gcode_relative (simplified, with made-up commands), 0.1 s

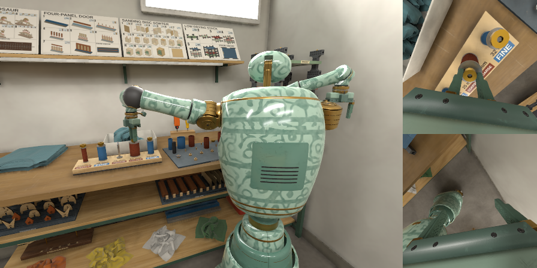R 319 -419 267, 0 0 -100, 0 -100 0, 110. L 298 677 136, -1 1 -100, -68 -73 0, 30. Base. Camera -737 209 445, 96 7 -26, 7 -100 -1

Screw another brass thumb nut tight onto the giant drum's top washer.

T2 G91 G1 X0.0 Y0.0 Z0.0 A0.0 B0.0 C0.0 S19.5
